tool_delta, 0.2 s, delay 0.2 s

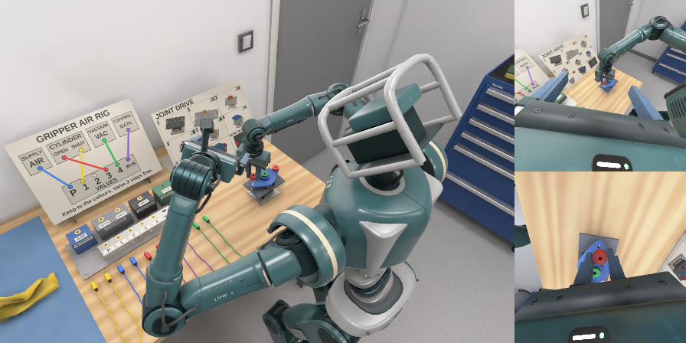R 4 884 849, 1 100 1, -90 1 44, 25. L -72 533 597, 17 43 88, 94 21 -28, 110. Base. Camera 1818, 1 71 70, 100 -2 0

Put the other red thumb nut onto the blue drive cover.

R507499509500500499476 L500500500 B500500500
